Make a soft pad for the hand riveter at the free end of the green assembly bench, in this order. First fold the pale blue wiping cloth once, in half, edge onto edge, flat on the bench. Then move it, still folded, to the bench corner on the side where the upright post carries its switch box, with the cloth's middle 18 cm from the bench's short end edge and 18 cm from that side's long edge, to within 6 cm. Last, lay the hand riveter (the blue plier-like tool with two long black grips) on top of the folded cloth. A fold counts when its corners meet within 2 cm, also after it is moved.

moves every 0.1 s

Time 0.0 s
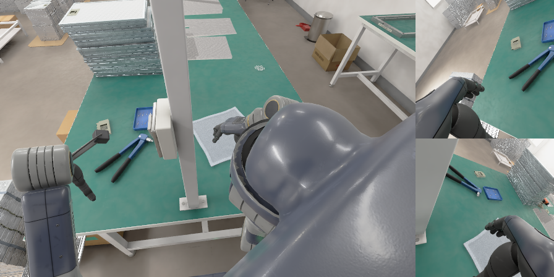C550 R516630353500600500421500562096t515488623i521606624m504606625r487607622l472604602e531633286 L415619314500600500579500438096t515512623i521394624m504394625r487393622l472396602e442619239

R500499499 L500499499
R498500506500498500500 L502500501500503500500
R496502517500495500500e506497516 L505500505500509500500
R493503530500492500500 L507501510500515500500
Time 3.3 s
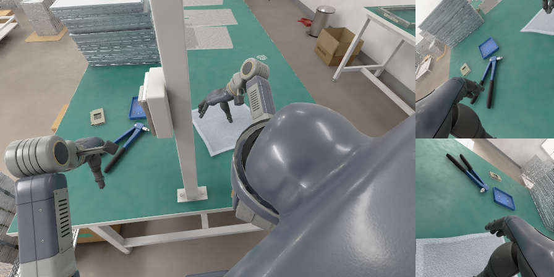C550 R506638395500600500403500526096t515488623i521606624m504606625r487607622l472604602e543615322 L424623330500600500521500402096t515512623i521394624m504394625r487393622l472396602e439615242

R500518498e500519501 L501519499e500520500
R500518498e500519501 L500519499e499520500
R500517499e500519502 L500517499e499519501
R500511499e500516503 L500511499e499516503
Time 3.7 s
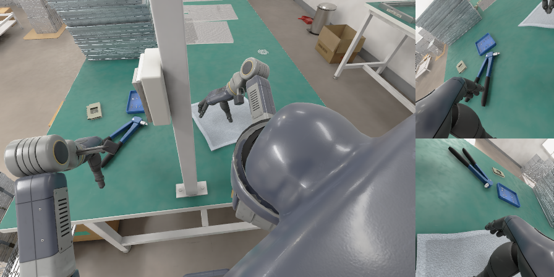C550 R506637395500600500403500526096t515488623i521606624m504606625r487607622l472604602e543615323 L424622330500600500521500402096t515512623i521394624m504394625r487393622l472396602e439615242

R500504499e500508503 Le499508503
hold
hold
L500501498
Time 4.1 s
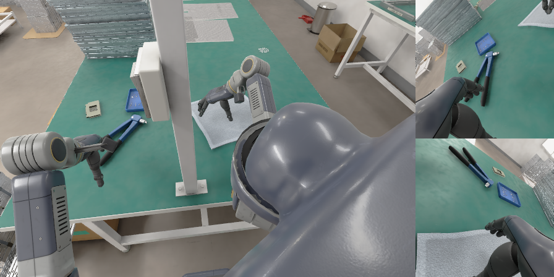C550 R506636395500600500403500526096t515488623i521606624m504606625r487607622l472604602e543616323 L424620330500600500521500402096t515512623i521394624m504394625r487393622l472396602e438615243

hold
R500502499
R501513499
R501524499
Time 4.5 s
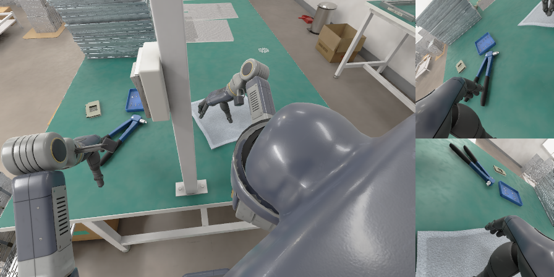C550 R506640395500600500403500526096t515488623i521606624m504606625r487607622l472604602e543616322 L424621330500600500521500402096t515512623i521394624m504394625r487393622l472396602e438615243

R501522499
R501514499
R500508499
R500506498
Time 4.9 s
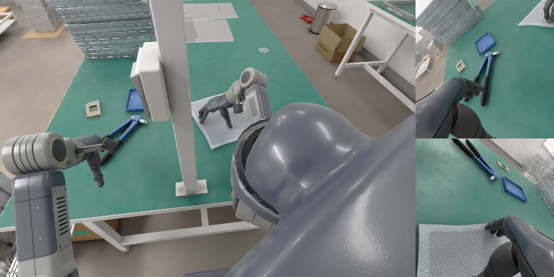C550 R506646395500600500403500526096t515488623i521606624m504606625r487607622l472604602e542618320 L424621330500600500521500402096t515512623i521394624m504394625r487393622l472396602e438615243

R500503498
hold
R500500499
hold
R500500499
R500501499
R500503499
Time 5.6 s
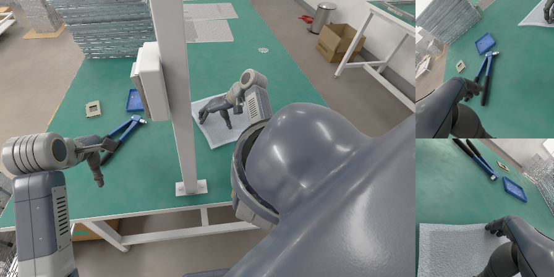C550 R506647395500600500403500526096t515488623i521606624m504606625r487607622l472604602e541619320 L424621330500600500521500402096t515512623i521394624m504394625r487393622l472396602e438615243

hold
hold
hold
R492502497499502499500
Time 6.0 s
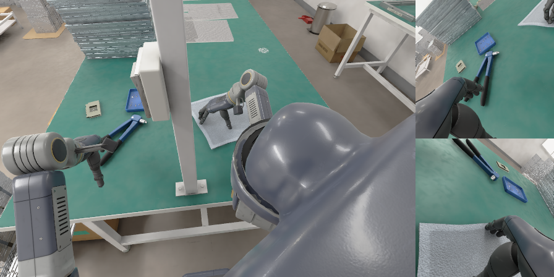C550 R506647395499600501404499527096t515488623i521606624m504606625r487607622l472604602e541619320 L424621330500600500521500402096t515512623i521394624m504394625r487393622l472396602e438615243

R483502495499504499500
R474502492499506499500
R468503490499507499500m502507500
R465503490499507499500m502510500
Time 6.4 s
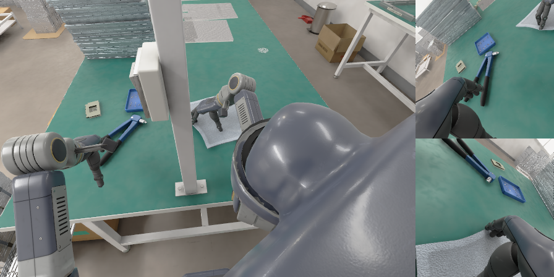C550 R495647393500600501407499537096t515487623i521606624m503598626r487607622l472604602e537621317 L424621330500600500521500402096t515512623i521394624m504394625r487393622l472396602e438615243

R465503490499507500500m503512500 L500500499
R466503490499507500500m503513499
R466503489499507499500m503513499
R465503489499507499500m503514498
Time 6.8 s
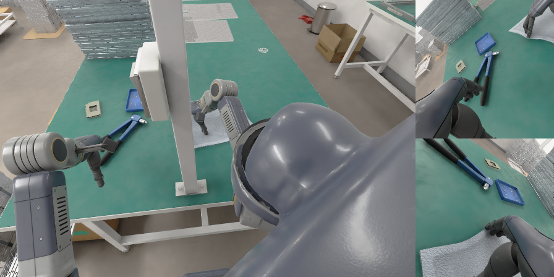C550 R481647390499600501412499548096t515488623i521606624m503603626r487607622l472604602e533624314 L424621330500600500521500402096t515512623i521394624m504394625r487393622l472396602e438615243

R465503489499507499500m503513498
R466503490499506499500
R467502490499506500500m503509498e493500502
R471502490499506500500t501500500 L500499499
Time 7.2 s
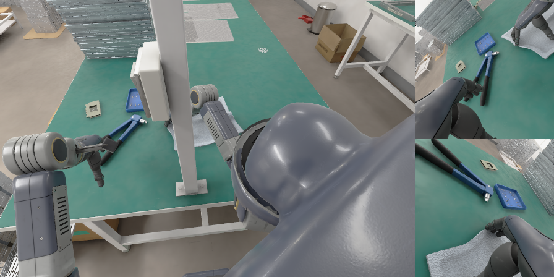C550 R468647387500600501418499557096t514488623i521606624m504611625r487607622l472604602e529625313 L424621330500600500521500402096t515512623i521394624m504394625r487393622l472396602e438615243

R477502492499504500500
R487501495499502500500m502502499
R495501497t502502501m502500500
Rt503502501m501498500
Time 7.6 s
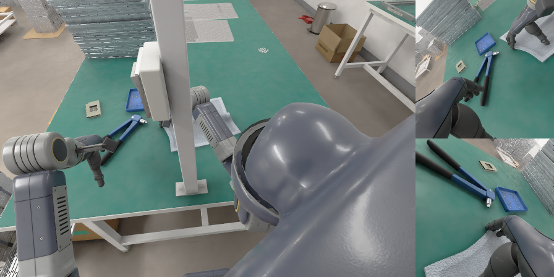C550 R464647385500600500420500560096t514486622i521606624m505613624r487607622l472604602e527625313 L424621330500600500521500402096t515512623i521394624m504394625r487393622l472396602e438615243

Rt503503501m501497501
R499499498t502506502i500496501m500491501r500496500l500497502 L500500499t500496501i500504501m500504500r500504500l500503502
R499489497t501513502i500488501m499482501r500488500l500491505 L502501504501502500500t500489501i500512501m500512500r500512500l500509505
R502478498t500517502i500487501r500488500 L506503511501504500500t500489501i500513501m500512500r500512500
R517474499500504500500t499513500i500488500m499487500r500489500l501491504 L513505522500506499500t500487500i500511500m500512500r500512500l501509504
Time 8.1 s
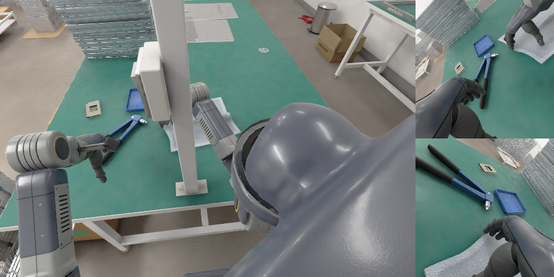C550 R464643385500600500420500560082t516499625i521594626m504597625r488596622l472597606e527624315 L426622333500600500518500402083t515502624i521406626m504404625r488404622l472403606e439614244

R533476498500508500500t499510500i500489500m500487501r500488500l501490503 L519508532500509498500t500489500i500511500m500512500r500512500l501510503
R542482497500510500500t500510500i500489500m500488501r500488500l500490502 L522509536501510498500t500488500i500511500m500512500r500512500l500510502
R545487497500511500500t500511500i500489500m500488500r500488500l500488501 L524510537501510498500t500488500i500511500m500512500r500512500l500512501
R546490497500511499500t500509500i500496500m500495500r500495500l500495500 L527511535501508498500t500494500i500501500m500501500r500505500l500505500
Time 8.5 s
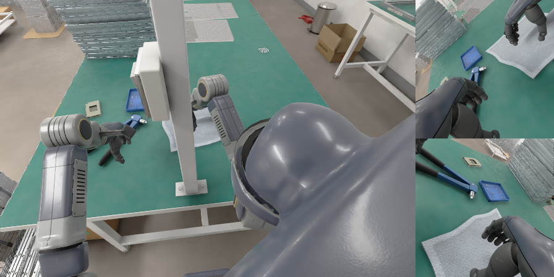C550 R480635384499600500429499571054t515512625i521581626m504582626r488582622l472584609e531626311 L435626348503600499504499400054t515488624i521419626m504419625r488419622l472416609e440607252

R546492497500510499500t500502500i500496500m500495500r500495500l500496500 L531512531501505498500t501480497i500509499m500504499r500505500l500505500
R543496497500510500500t500502500m500496500l500498500 L536514525502501498500t500497500i500503500m500504500
R541498497500510500500t501514498i500491499m500495499 L539515521502498498500t501489498i500509499m500507499r500502500l500502500
R539500497499509499500t500502500i500499500m500499500 L540515518501496499500t499507501i500499500m500502500
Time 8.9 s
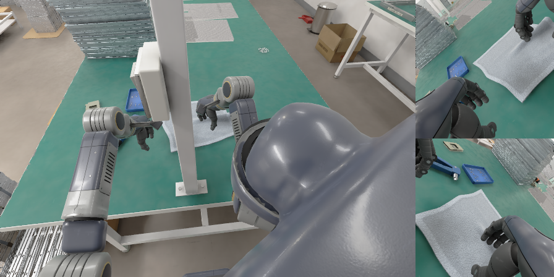C550 R500633383499600500441500581042t515519625i521575625m504576625r488577622l472579609e533628305 L450632360506600500501500400038t516477624i521426625m504424625r488423622l472421609e446600259

R537500498500508499500e507501492 L540514516500495499500
R531500498500507500500 L535512513500496498500
R524499498500506500500t500497500 L526509510501497499500
R513499498 L513504504
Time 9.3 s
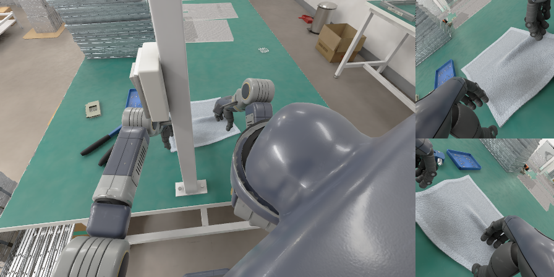C550 R514633383500600500451500587044t515518625i521576626m504577626r488577622l472579609e535629302 L465638367508600500507500400044t515483624i521424625m504424625r488423622l472421609e454594263

L504500500
L500499499
R500499499
L500501498
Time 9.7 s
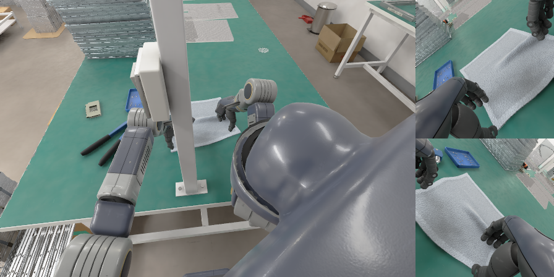C550 R515633383500600500451500587044t515517625i521576626m504577626r488577622l472579609e535629301 L466638368508600501507500400044t515483624i521424625m504424625r488423622l472421609e455593263

L499511498
L498520498
L498518498
L500510499
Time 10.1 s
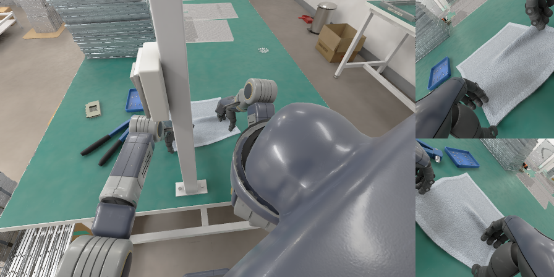C550 R515633383500600500451500587044t515517625i521576626m504577626r488577622l472579609e535629301 L465645367508600501507500400044t515483624i521424625m504424625r488423622l472421609e455594263

L500506498
L500505498
L500504498
Lm500499501
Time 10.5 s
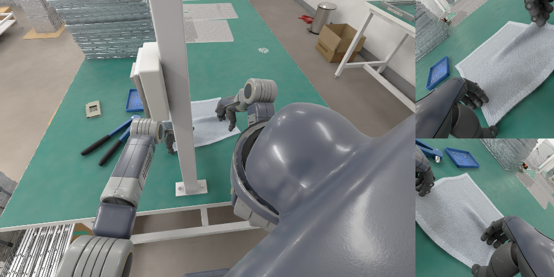C550 R515633383500600500451500587044t515517625i521576626m504577626r488577622l472579609e535629302 L465647368508600502507501400043t515483624i521425625m504425624r488423622l472421609e455594263

hold
Li500498501
Lt500496500i500503500m500502501r500504500l500504500
Lt500495500i500504500m500503501r500505500
Lt500495500i500505500m500504501r500505500l500504500
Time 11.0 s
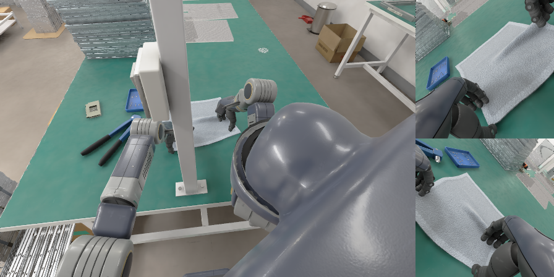C550 R515633383500600500451500587044t515517625i521576626m504577626r488577622l472579609e535629302 L465646368508600502507501400038t515479624i521427625m504426625r488427622l472425609e455594263

Lt500496500i500505500m500505500r500505500l500505500
Lt500496500i500505500m500505500r500505500
Lt500496500i500506500m500501500r500505500l500505500
Lt500496500i500506500r500505500l500505500
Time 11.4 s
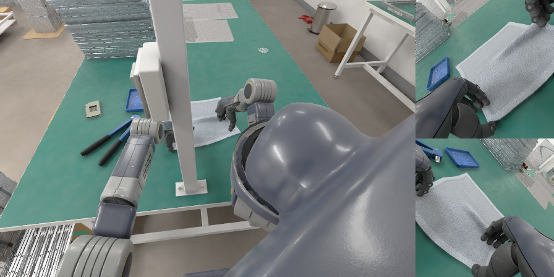C550 R515633383500600500451500587044t515517625i521576626m504577626r488577622l472579609e535629302 L465646368508600502507502400031t515475624i521431626m504427625r488433622l472430609e455594263

Lt500496500i500506500r500505500l500505500
Lt500495500i500507499r500505500l500506500
Lt500495500i500507499r500505500l500506500
Lt500496500i500507500m500501500r500505500l500506500
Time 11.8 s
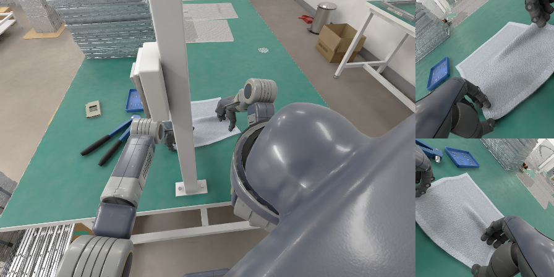C550 R515633383500600500451500587044t515517625i521576626m504577626r488577622l472579609e535629302 L465646368508600502507502400022t515469625i521438626m504427625r488440622l472438609e455594263

Lt500495500i500506500r500505500l500506500
Lt500495500i500507499r500505500l501506500
Lt500495500i500504499r500505500l501506500
Lt500495500r500505500l500506500
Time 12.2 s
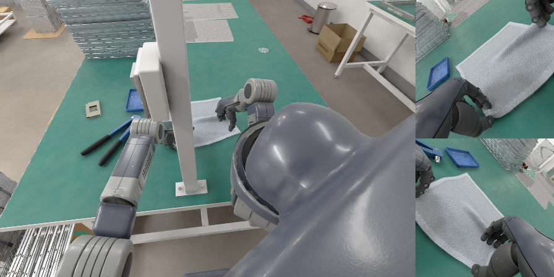C550 R515633383500600500451500587044t515517625i521576626m504577626r488577622l472579609e535629302 L465646368508600502507502400016t515464625i521439626m504427625r488446622l473445610e455594263

Lt500495500r500506500l500506500
Lt500495500r500506500l500505500
Lt500495500
Lt500494500
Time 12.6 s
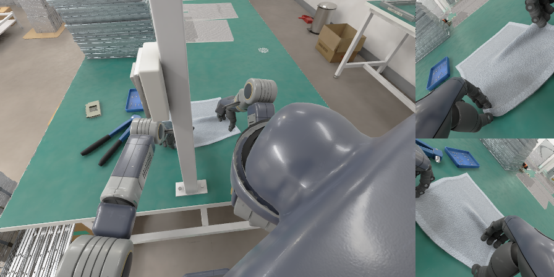C550 R515633383500600500451500587044t515517625i521576626m504577626r488577622l472579609e535629302 L465646368508600502507502400011t515459625i521439627m504427625r488452622l472451610e455594263

Lt500494499
Li500505499r500496500l500497500
Lt500494498i500507498m500502500r500488500l500488500
Lt500492497i499509498r500489500
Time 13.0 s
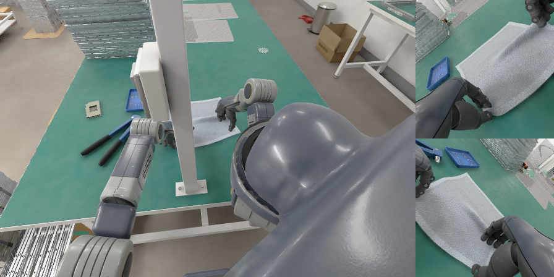C550 R515633383500600500451500587044t515517625i521576626m504577626r488577622l472579609e535629302 L465646368508600502507501400009t515456625i521439627m504427625r488445622l472444610e455594263

hold
Lm500503499r500498500
hold
hold
R497502491500501500500 L490498489499506501500
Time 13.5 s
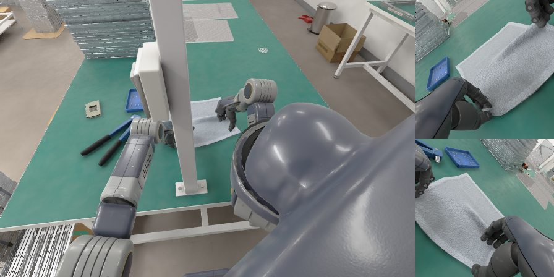C550 R515633383500600500451500587044t515517625i521576626m504577626r488577622l472579609e535629301 L465646368508600502506501400007t514456624i521439627m504429625r488441622l472439610e455594263

R495505483 L480493483499512503500m500501500
R493506479500501500500 L474492481500514504500
R493506479500501500500 L474494482500515504500i500508497
R494507479500501500500 L475497482500515504500
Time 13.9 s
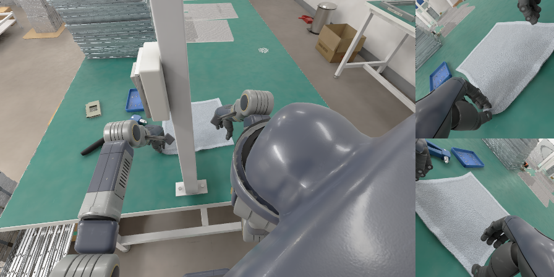C550 R512636374500600500453500588044t515517625i521576626m504577626r488577622l472579609e531632293 L454644360502600500484501401006t515456624i521439627m504430625r488441622l472439610e448601258

R495507481500501500500 L477498484500514503500
R497503488 L486498490500508502500
hold
R501500499
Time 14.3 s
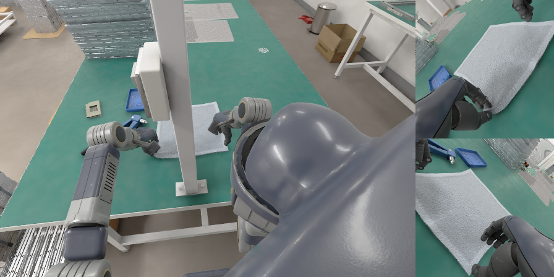C550 R511638370500600500454500589044t515517625i521576626m504577626r488577622l472579609e528633288 L449644357500600501474500403006t515456624i521439627m504430625r488441622l472439610e445604256

hold
hold
R502507496500502500500
R506518492500504501500
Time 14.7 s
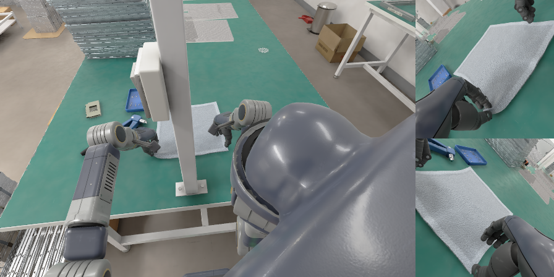C550 R511641369500600500456500590044t515517625i521576626m504577626r488577622l472579609e527633286 L449644357500600500474500403006t515456624i521439626m504430625r488441622l472439610e445604256

R506520492500504501500 L500499498500501500500
R504513496
R502508499500501500500
R500507499
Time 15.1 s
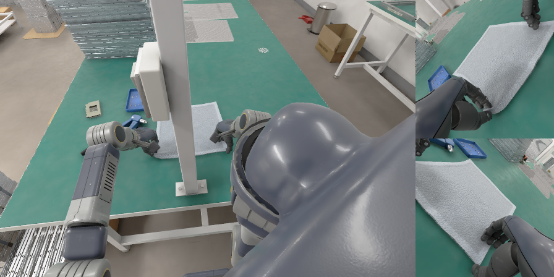C550 R513647368499600499458500591044t515517625i521576626m504577625r488577622l472579609e523634280 L449644357500600500474500404006t515456624i521439626m504430625r488441622l472439610e445603256

R500504499
R500502498
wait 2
Rt500501500i500499500m500499500r500499500
Rt500506500i500495500m500495500r500495500l500496500
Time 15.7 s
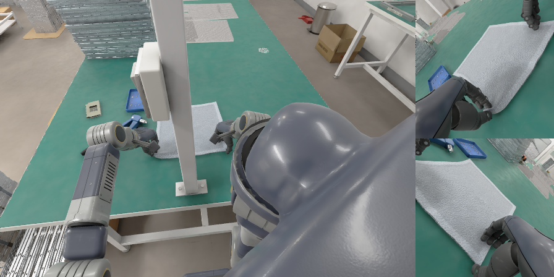C550 R513647368499600500458499591044t515517625i521576625m504576625r488577622l472579609e523634279 L449644357500600500474500404006t515456624i521439626m504430625r488441622l472439610e445603256

Rr500495500
R500502498t500505500i500494500r500495500l500496500
Rt500505500i500494500m500495500r500495500l500496500 L500499499
Ri500493500m500495500r500495500l500496500
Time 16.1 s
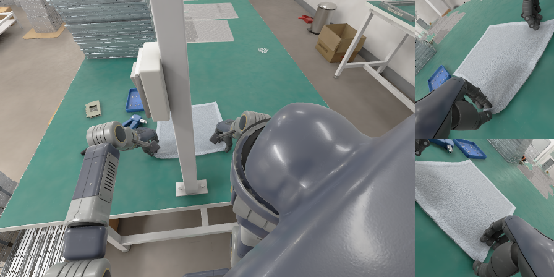C550 R513647369499600501458499591035t515524625i521573626m504574625r488570622l472574609e523634279 L449644357500600500474500404006t515456624i521439626m504430625r488441622l472439610e445603256

Rt500505500i500492499m500495500r500495500l500495500
Rt500505500i500497499m500499500r500495500l500495500
Rt500505500r500495500l500495500
Rt500505500r500495500l500495500
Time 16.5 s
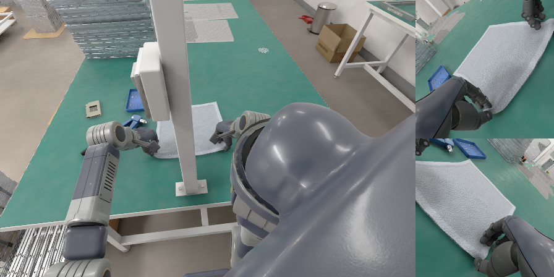C550 R513647369499600501458499591028t515529625i521570626m504574626r488564622l472568609e523634279 L449644357500600500474500404006t515456624i521439626m504430625r488441622l472439610e445603256

Rt500504500m500499500r500495500l500494500
Rt500505500r500495500l500494500
Rt500505500m500499500r500494500l500494500
Rt500505500r500494500l500494500
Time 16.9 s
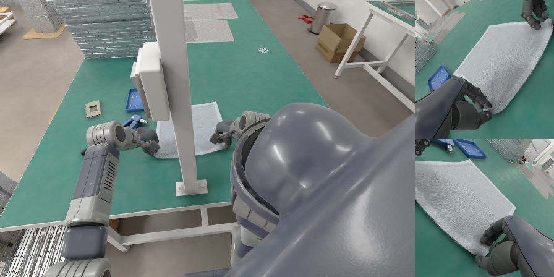C550 R513647369499600501458499591023t515535625i521571626m504574625r488557622l472560609e523634279 L449644357500600500474500404006t515456624i521439626m504430625r488441622l472439610e445603256

Rt500505500r500494500l501494500
Rt500505500i500499500r500494500l501494500
Rt499505500r500494500l500494500
Rt499507500l500494500
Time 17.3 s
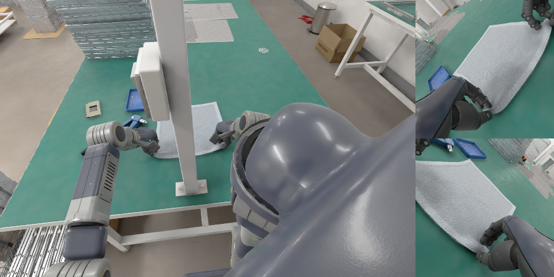C550 R513647369499600500458499591017t515541625i521571626m504575625r487549622l472553610e523634279 L449644357500600500474500404006t515456624i521439626m504430625r488441622l472439610e445603256

Rm500499500
Rt500505499r500501500l500499500
Rt501506498i500494500m500496500r500517500l500516500
Rt501507497i500493499m500495499l500517500
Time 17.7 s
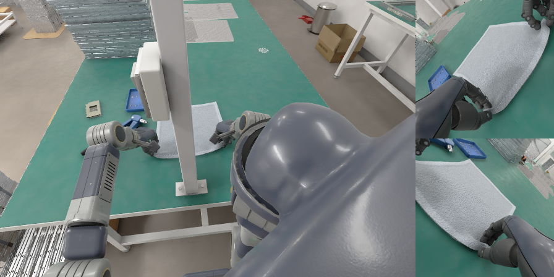C550 R513647369499600500458499591010t515547624i521571626m504575625r487552622l472553610e523634279 L449644357500600500474500404006t515456624i521439626m504430625r488441622l472439610e445603256

Ri500493499
Rt500504498i500493498m500495499r500503500l501504499
Rt500503499
hold
Ri500494499
hold
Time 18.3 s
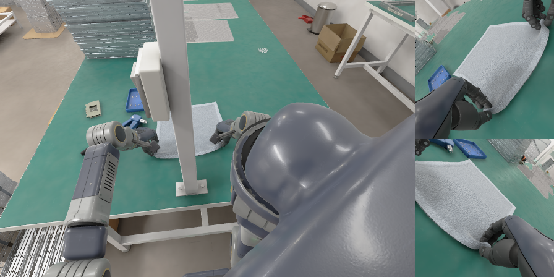C550 R513647369499600500458499591005t515550623i521569625m504571625r487563622l473565609e523634279 L449644357500600500474500404006t515456624i521439626m504430625r488441622l472439610e445603256

R501495495 L501493496500501500500
R501484491499499499500 L502483492500503500500
R500470489499498499500 L502473488501504500500
R500460487499498500500 L503465485501506500500
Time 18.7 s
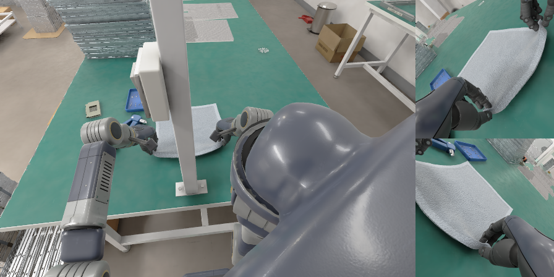C550 R513640366500600499457501590004t515550623i521568625m504570625r487563622l473565609e524633282 L450637354500600501470501405006t515456624i521439626m504430625r488441622l472439610e444605255

R501457485499498500500 L504462483500507500500
R501456485499497500500e521494531 L504461483500507500500
R501457486499497500500 L504461483501507500500
R501457486499497500500e526487539 L504461484501508500500
